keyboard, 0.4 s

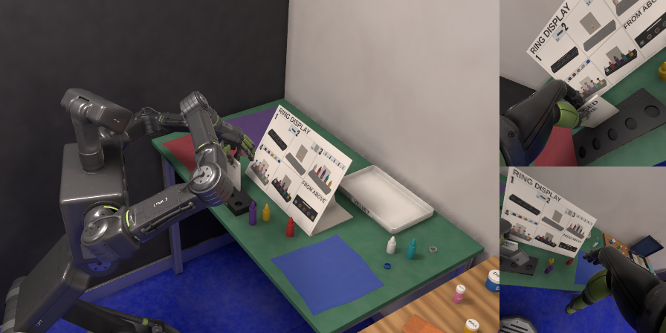R -51 1014 1440, 0 100 0, 98 0 21, 96, tips 15 -12 123, 21 106 124, 4 106 125, -13 107 122, -28 104 102. L -53 1212 1690, 3 100 8, -87 6 -48, 0, tips 17 -41 124, 20 -56 126, 3 -56 126, -10 -38 59, -21 -38 54. Base. Camera 1347, 0 59 81, 100 -1 0

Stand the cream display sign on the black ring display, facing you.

L> z12 thumb -1 17 3 index -2 -13 3 middle 1 -8 1
